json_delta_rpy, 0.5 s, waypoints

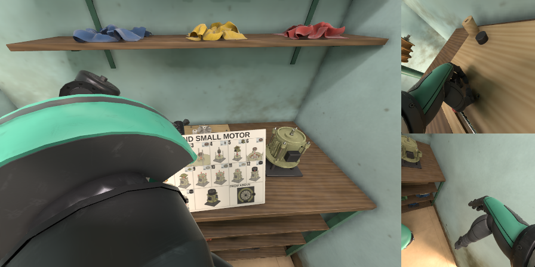R 259 -376 481, 0 0 -100, 99 14 0, 96, tips 15 -12 123, 21 106 124, 4 106 125, -13 107 122, -28 104 102. L 196 647 5, -1 2 -100, 53 -85 -2, 4, tips 17 -33 106, 18 -61 107, 7 -43 74, -9 -40 66, -22 -40 59. Base. Head 57 39. Camera 50 72 586, 42 65 -63, 84 -55 -1

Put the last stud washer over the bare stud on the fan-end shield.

{"right": {"position": {"x": -0.2, "y": 0.0, "z": 0.0}}, "left": {"position": {"x": -1.4, "y": -0.2, "z": -2.1}, "rotation": {"roll": 0.0, "pitch": 0.1, "yaw": 0.0}, "grip": 0.00, "thumb": {"thumb_x": 0.1, "thumb_y": -3.6, "thumb_z": 1.0}, "index": {"index_x": -0.3, "index_y": 4.4, "index_z": 1.0}, "middle": {"middle_x": 0.0, "middle_y": -0.1, "middle_z": 0.2}, "ring": {"ring_x": 0.0, "ring_y": 0.0, "ring_z": -0.4}, "little": {"little_x": 0.2, "little_y": 0.0, "little_z": -0.4}}, "head": {"pan": -0.1, "tilt": 0.0}}
